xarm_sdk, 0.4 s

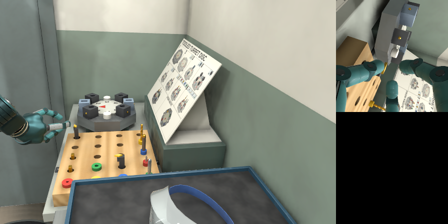R 305 28 956, 44 86 -27, 37 10 92, 27, tips 0 -22 152, 18 10 152, -20 11 152. Base. Camera 636 -767 1387, 3 91 -42, 100 0 6
arm.set_servo_cartesian([304.9, 27.7, 955.8, 106.4, -15.7, 148.3])
arm.set_gripper_position(155)
arm.move_thumb(0.0, -21.9, 152.0)
arm.move_index(18.0, 10.4, 152.3)
arm.move_middle(-19.6, 11.3, 152.3)
base.move(0.0, 0.0, 0.0)

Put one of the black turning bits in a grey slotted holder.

arm.set_servo_cartesian([315.3, 24.8, 957.0, 132.7, -0.4, 167.9])
arm.set_gripper_position(165)
arm.move_thumb(0.0, -22.1, 152.4)
arm.move_index(19.8, 11.3, 152.1)
arm.move_middle(-18.5, 11.2, 152.2)
base.move(0.2, 0.0, 0.0)
